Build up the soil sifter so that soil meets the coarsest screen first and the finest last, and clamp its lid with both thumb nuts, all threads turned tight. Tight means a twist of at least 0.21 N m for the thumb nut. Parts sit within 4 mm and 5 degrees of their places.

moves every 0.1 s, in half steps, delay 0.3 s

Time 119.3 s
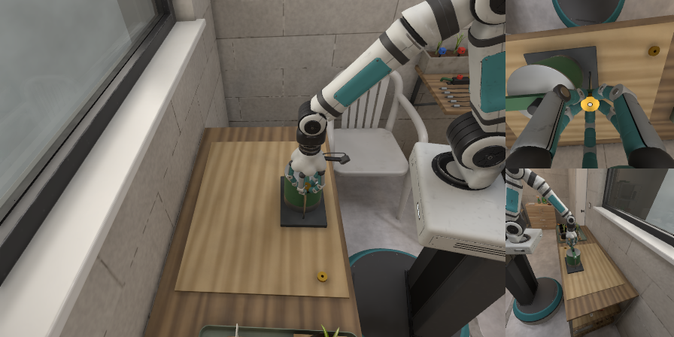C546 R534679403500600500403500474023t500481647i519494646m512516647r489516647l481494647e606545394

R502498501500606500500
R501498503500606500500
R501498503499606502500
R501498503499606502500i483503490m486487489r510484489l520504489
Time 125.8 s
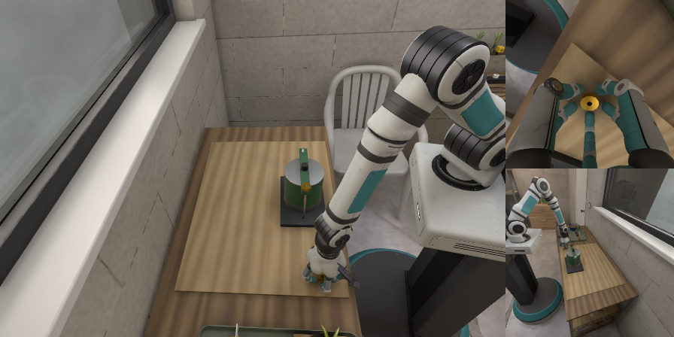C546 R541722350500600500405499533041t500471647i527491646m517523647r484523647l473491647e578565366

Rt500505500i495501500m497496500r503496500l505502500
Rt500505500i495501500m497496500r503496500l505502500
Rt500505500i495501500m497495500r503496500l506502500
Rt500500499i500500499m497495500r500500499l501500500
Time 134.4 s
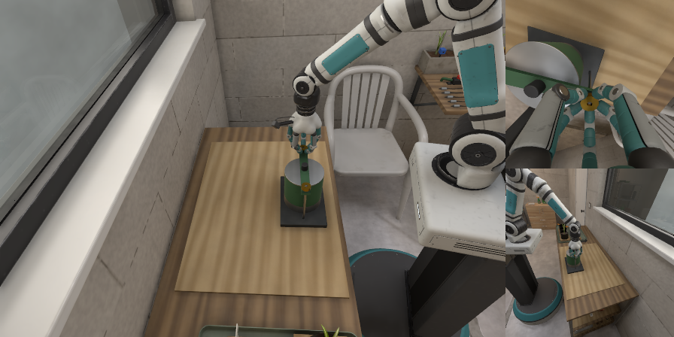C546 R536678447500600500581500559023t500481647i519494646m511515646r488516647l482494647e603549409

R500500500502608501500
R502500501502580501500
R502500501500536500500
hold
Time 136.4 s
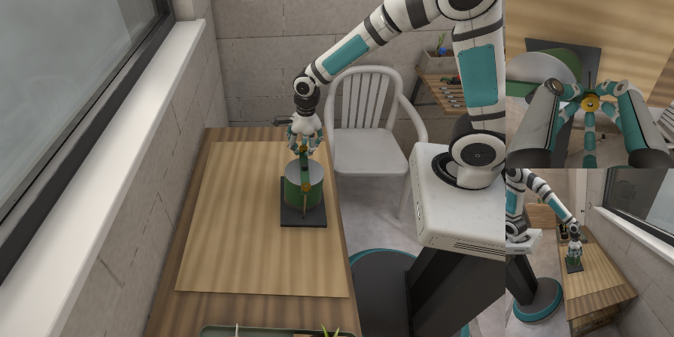C546 R536678447500600500563500577041t500471646i527491647m517523646r483523647l473492647e603549408

R502498501500396500500
R502498501500396500500
R502498501500396500500
R503498499500396500500
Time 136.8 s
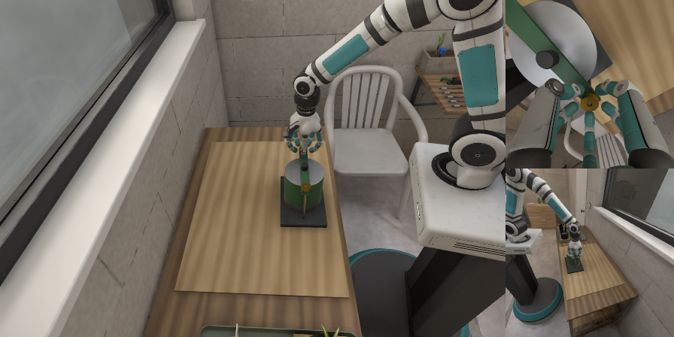C546 R536678447500600500491500600040t500472646i527491647m517522646r483523647l473492647e603548408

R503498499500396500500
R502498501500396500500
R502500501500396500500
R502500501500396500500
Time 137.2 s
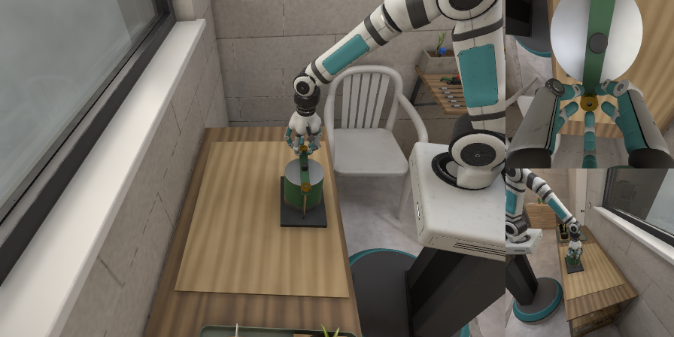C546 R536678447500600500423500564040t500472646i527491647m517522646r483523647l473492647e603548408

R502498501500396500500
R504498501500396500500
R504498499500396500500
R503498499500396500500
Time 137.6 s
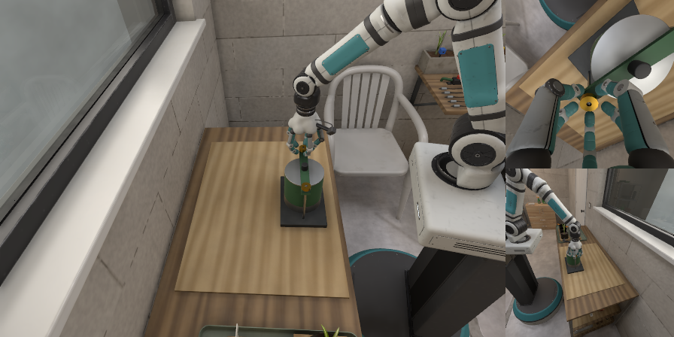C546 R536678447500600500400500491040t500472646i527491647m517522646r483523647l473492647e603549409

R500498500502396501500
R502498501502396501500
R502498501500396500500
R502498501500398500500
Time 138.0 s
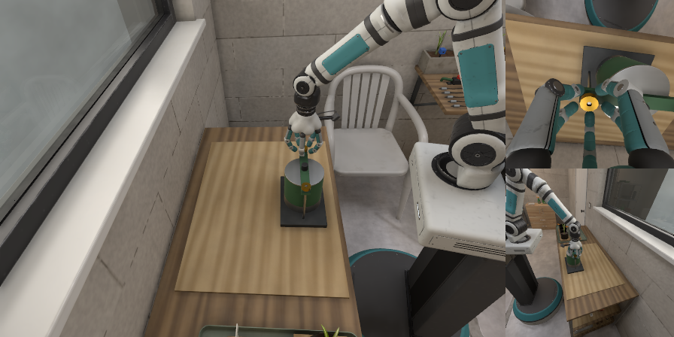C546 R536678447500600500436500423040t500472646i527491647m517522646r483523647l473492647e603549409

R502498501500398500500
R503498499500396500500
R503498499500396500500
R502498501500396500500
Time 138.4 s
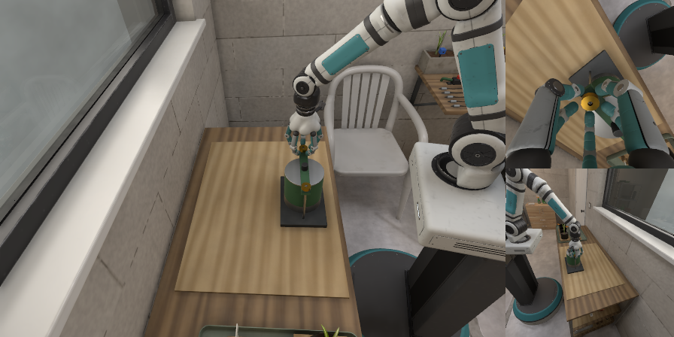C546 R536678447500600500508500400040t500472646i527491647m517522646r483523647l473492647e603549409

R502498501500424500500
R504498501500466500500
hold
hold
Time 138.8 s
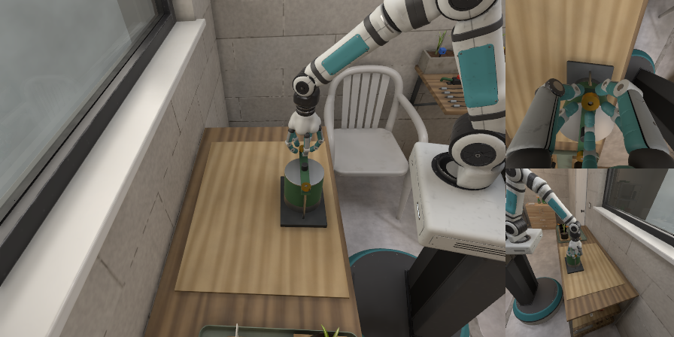C546 R536678447500600500571500430040t500472646i527491647m517522646r483523647l473492647e603549408

Rl501500500
Rt500504500i497501500m498498500r502497500l504501500
Rt500505500i495502500m497497500r503496500l505501500
Rt500505500m497497500l505502500
Rt500505500i495502500m497496500r503496500l505502500
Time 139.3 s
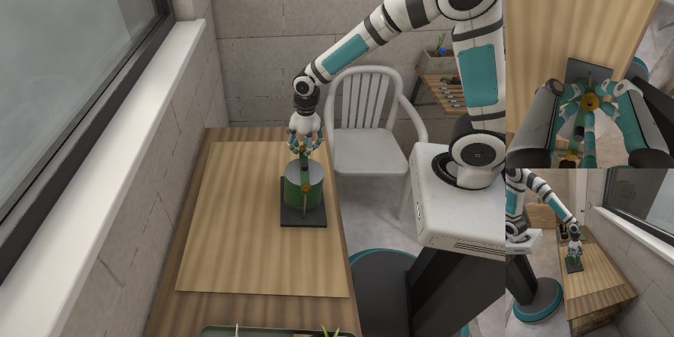C546 R536678447500600500573500432039t500473646i526491647m517522646r484522647l474492647e603549408

Rt500505500i495502500m497496500r503496500l505502500
Rt500501500i495502500m497496500r503496500l505502500
Rt500499500i497501500m500499500r503496500l506502500
Rt500504498i495501497m497496497r503496497l505501497
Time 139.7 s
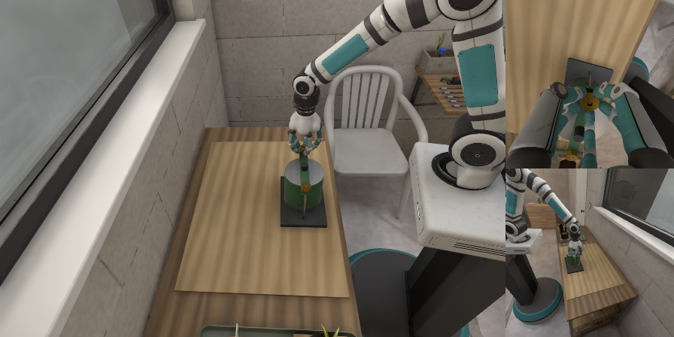C546 R536678447500600500573500432028t500479647i521493647m513518647r487518647l480494647e603548408

Rt500510496i488503494m493490494r507491494l512504493
R502500501t500514494i484505490m490486491r509488491l516505490
R502498501499526502500t500512494i484505491
R502498501499570502500r508488492
R503498499500598500500
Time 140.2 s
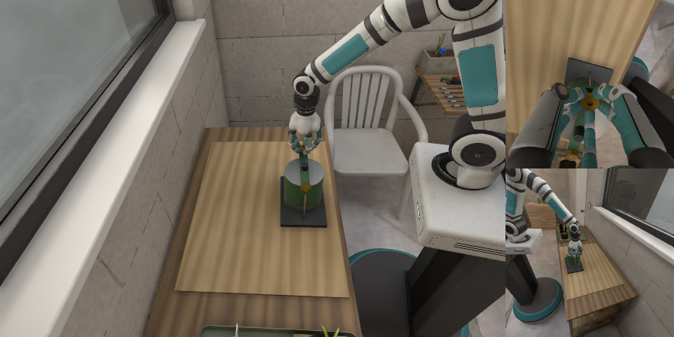C546 R536678447500600500573500432024t500480647i519494647m512517646r489516646l482494647e603549408

R503498499500604500500t500512494i483505491m491486491r508487492l516505491
R503498499500606500500t500513493i482506489m490485490r509486490l517506489
R503498499500606500500r509486491l517506490
R503498499500606500500
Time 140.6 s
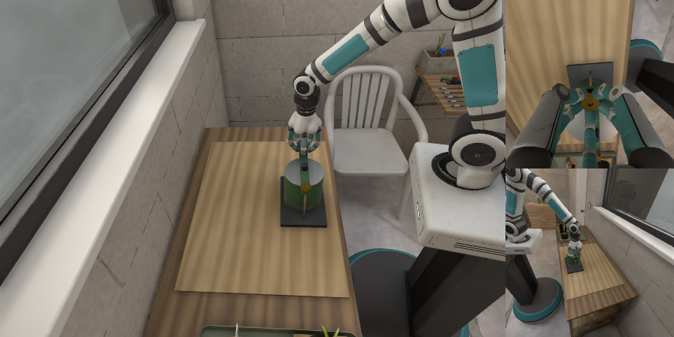C546 R536678447500600500528500404024t500481647i519494646m512517646r489516646l482494647e603548408

R503498499500606500500i482506490
R503498499500606500500
R503498499499606502500
R501498498499606502500
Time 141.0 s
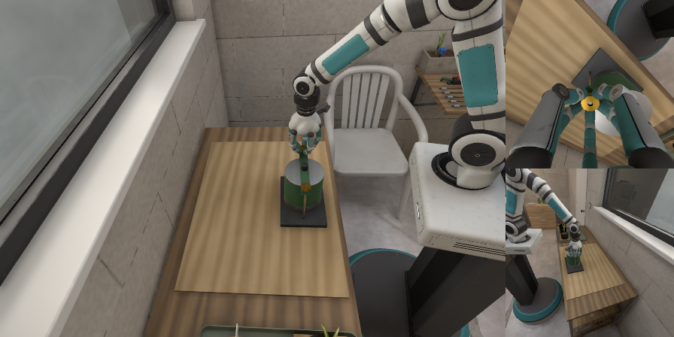C546 R536678447500600501451501413023t500481647i519494646m512517646r489516646l483494646e603548408

R501498498498606499500m491485491r508486491
R501498498498606499500
R501498498499606502500
R501498498501606503500
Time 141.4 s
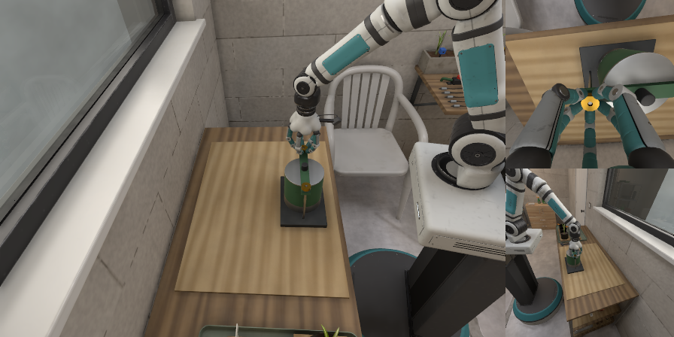C546 R536678447500600500403500474023t500481647i519494646m512517646r489516646l482494646e603549409

R501498498500606500500
R501498498500606500500
R500498500500606500500m492484491
R498498499499606502500
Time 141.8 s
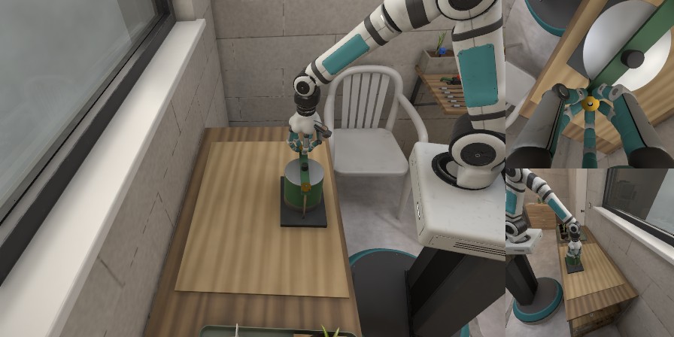C546 R537678447500600500414500551024t500481646i519494646m512517646r489516646l482494646e603549409

R498498499501606503500
R500498500502606501500
R500498500500604500500
R500498500500604500500
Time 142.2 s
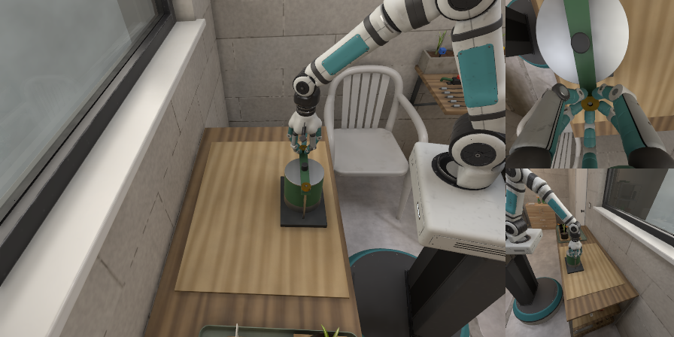C546 R537678447500600500477500597024t500481646i519494646m512517646r489516646l482494646e603549409

R500498500500606500500
R500498500499606502500
R500498500501606503500
R500498500502606501500
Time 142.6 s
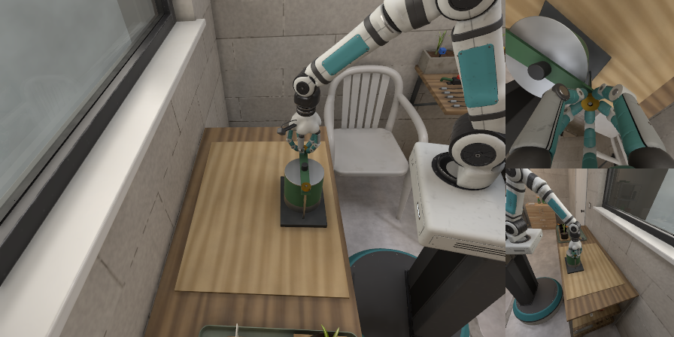C546 R537678447500600500553500585024t500481646i519494646m512517646r489516646l482494646e603549409

R502498501500606500500m493483491l517506490
R502498501500606500500
R502498501500594500500
R502498501500554500500
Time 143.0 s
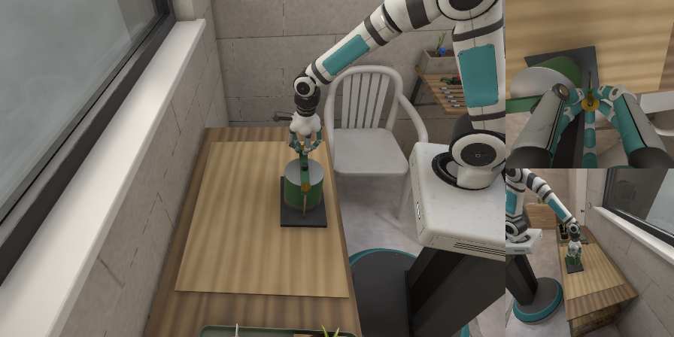C546 R536678447500600500598500521024t500481646i519494646m512517646r489516646l483495646e603549408

hold
hold
R502498501500502500500t500512494i483505490m492485491r507486492l515506491
R502498501500504500500t500505498i492502497m497493497r503494497l507503497
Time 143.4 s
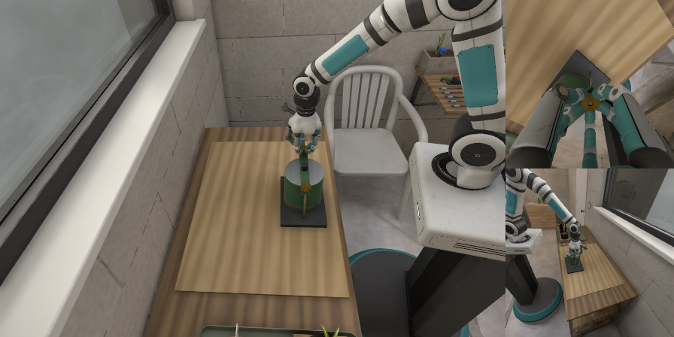C546 R536678447500600500595500468024t500481646i519494646m513517646r489516646l483495646e603549408

R502498501500504500500t500499500i500500501m500500501r500501500l500499500
Ri501500500m500501500
R502498501499488502500m500500499r499500499l499500499
R502500501499468502500t500500499i501500499m501500499r499500499l499500499
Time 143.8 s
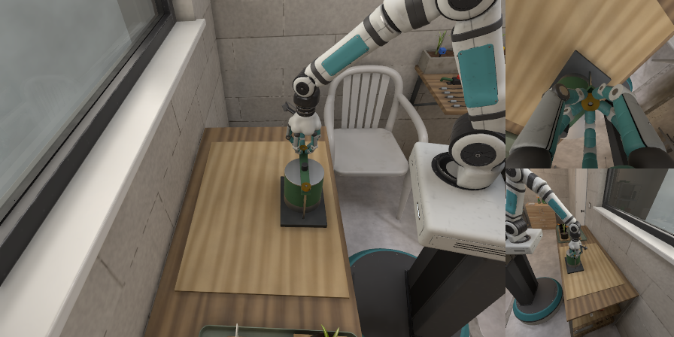C546 R536678447500600500594500466025t500480647i519494647m513517647r489517646l482495647e603549408

R504500501500436500500t500498499i501499499m501501499r499501499l498500499
R504498501500410500500t500494500i505498499m504504499r497504500l494498500
R502498501500400500500t500493501i506498500m504505500r496505501l492497500
R503498499500396500500m502503501
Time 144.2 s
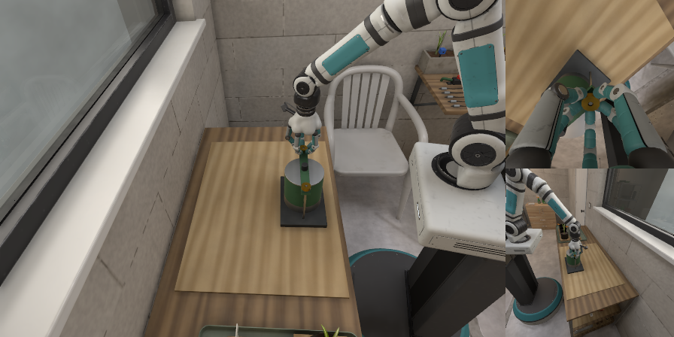C546 R536678447500600500598500483028t500479646i521494647m514519647r487518646l480494646e603549408

R503498499500396500500t500498500i502499500l497499500
R502498501500396500500
R504498501500396500500
R504498501500396500500l501500500
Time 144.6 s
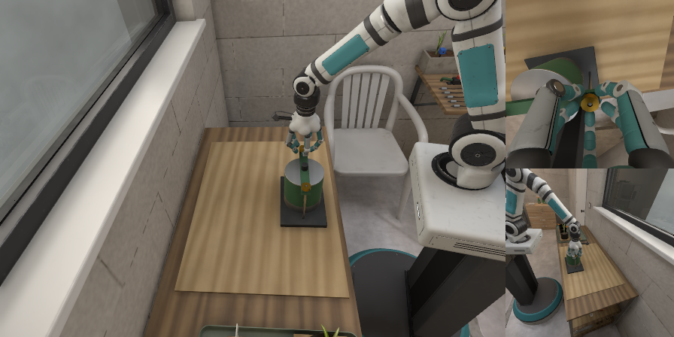C546 R536678447500600500583500555040t500472647i527492647m517523647r484522646l473491646e603549408

R502498501500396500500
R502500501500396500500
R503500499500396500500
R503498499500396500500
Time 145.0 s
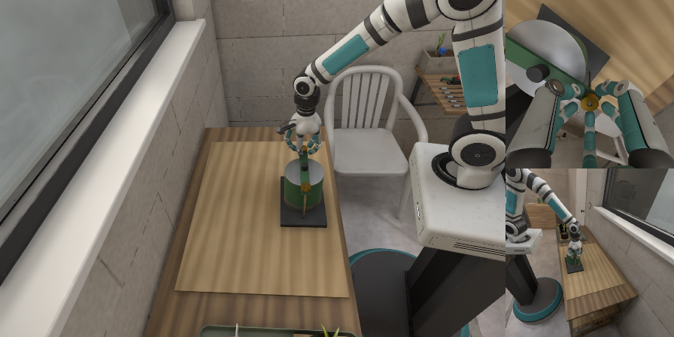C546 R536678447500600500520500598040t500472646i526491646m517523647r484523647l473491646e603548408

R502498501500396500500
R502498501500396500500
R502498501500398500500
R502498501500398500500
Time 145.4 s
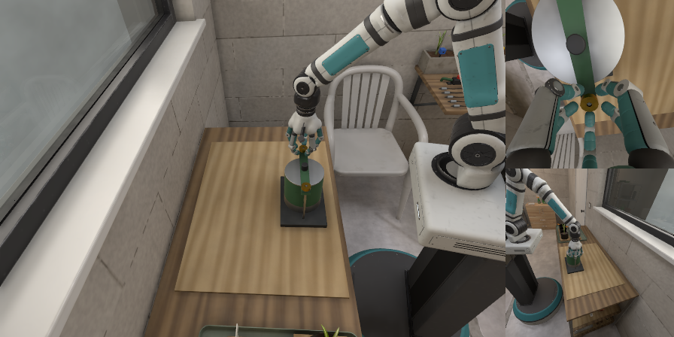C546 R536678447500600500445500583040t500472646i526491646m517523647r484523647l473491646e603549409

R502498501500396500500
R502498501500396500500
R503498499500396500500
R504498499500396500500
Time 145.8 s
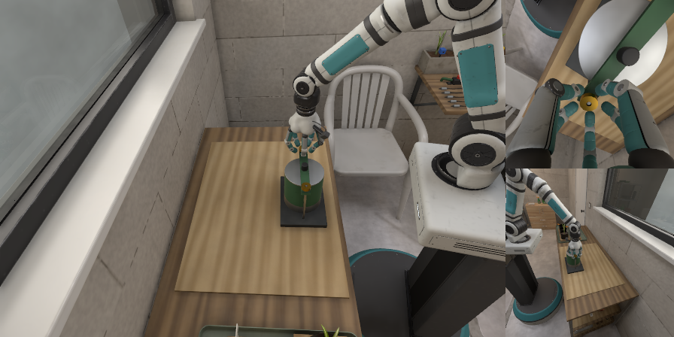C546 R536678447500600500402500521040t500472646i526491646m517523647r484523647l473491646e603549409

R504498501500396500500
R502498501500396500500
R502500501500396500500
R502498501500396500500
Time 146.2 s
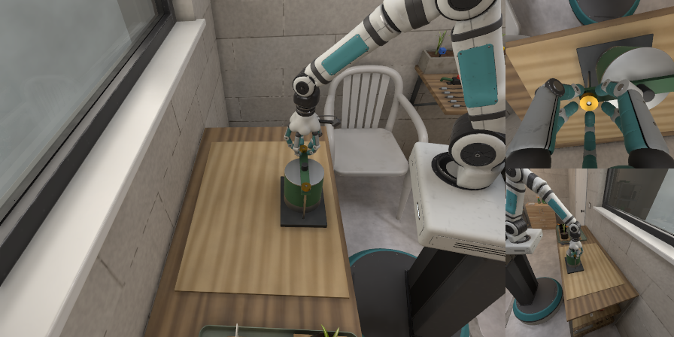C546 R536678447500600500416500445040t500472646i526491646m517523647r484523647l473491646e603549409

R502498501499396502500
R503498499499396502500
R503498499502396501500
R502498501502396501500
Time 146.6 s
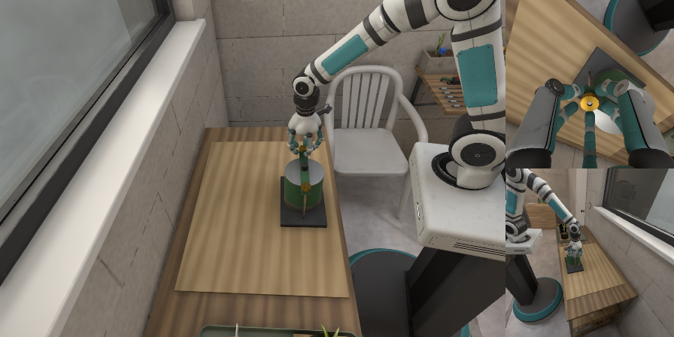C546 R536678447500600500480500402040t500472646i526491646m517523647r484523647l473491646e603549409

R502498501500398500500
R504500501500424500500
R502500501500466500500
R502498501500492500500
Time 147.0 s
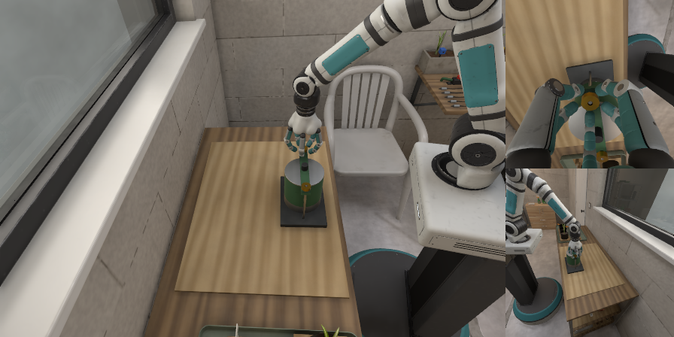C546 R536678447500600500555500416040t500472646i526491646m517523647r484523647l473491646e603549408

hold
Rm499499499
Rt500504500i497501500m497496499r502497500l503501500
Rt500505500i496501500m497496500r503496500l504502500
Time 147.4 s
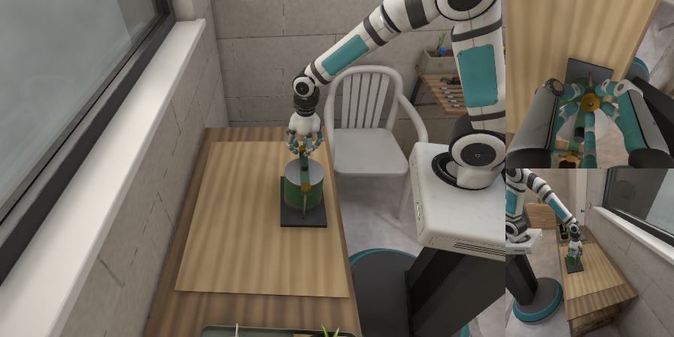C546 R536678447500600500574500433040t500472646i526491646m517523647r484523647l473491646e603549409

Rt500505500r503496500l504502500
Rt500505500i496501500m497496500r503496500l504502500
Rt500505500i496501500m497496500r503496500l504501500
Rt500505500i496501500m497496500r503496500l505501500
